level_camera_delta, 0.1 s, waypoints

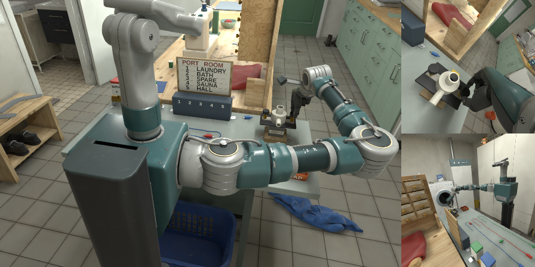R 363 550 916, -1 100 1, 13 -1 99, 9, tips 13 29 124, 16 64 125, 6 43 67, -10 41 60, -21 41 54. Base. Camera 1558, 0 58 82, 100 0 0

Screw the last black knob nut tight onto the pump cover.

R500500501499550500491t506521493i502482494m500500498r500501497l500501498 B500500500
